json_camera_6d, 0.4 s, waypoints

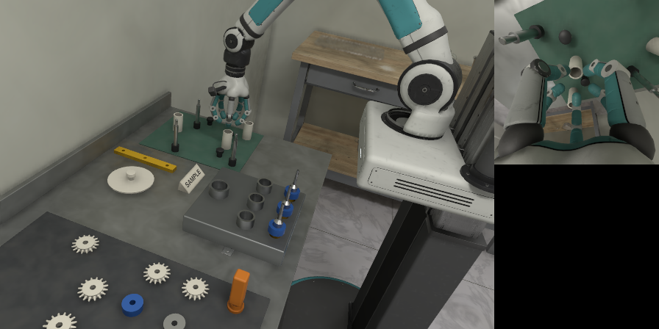R -58 -146 1177, -14 83 54, 0 -55 84, 44, tips 0 -30 147, 28 -9 146, 17 24 146, -18 24 147, -28 -9 146. Base. Camera 638, 15 -83 -54
{"arm": {"position": [-0.058, -0.146, 1.177], "rotation": [-0.990, -0.119, -0.076, 0.001, -0.546, 0.838], "gripper": 0.044, "thumb": [0.000, -0.030, 0.147], "index": [0.028, -0.009, 0.146], "middle": [0.017, 0.024, 0.146], "ring": [-0.018, 0.024, 0.147], "little": [-0.028, -0.009, 0.146]}, "base": [0.000, 0.000, 0.000]}

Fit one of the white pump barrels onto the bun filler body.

{"arm": {"position": [-0.060, -0.138, 1.183], "rotation": [-0.989, -0.123, -0.078, 0.003, -0.551, 0.834], "gripper": 0.044, "thumb": [0.000, -0.030, 0.147], "index": [0.028, -0.009, 0.147], "middle": [0.017, 0.024, 0.147], "ring": [-0.018, 0.024, 0.147], "little": [-0.029, -0.009, 0.146]}, "base": [0.000, 0.000, 0.000]}
